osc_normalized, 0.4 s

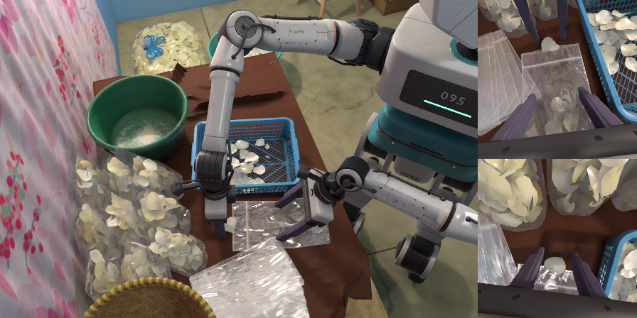R 518 -378 19, 1 -2 -100, -84 -55 0, 54. L 435 -244 21, 30 -49 -82, -86 -52 0, 85. Camera 892 -31 999, -47 -34 -81, -52 85 -5

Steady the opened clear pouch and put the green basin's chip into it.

[0.038, -0.060, 0.006, 0.017, 0.015, 0.006, 0.16, 0.000, 0.000, 0.000, 0.000, 0.000, 0.000, -0.32]
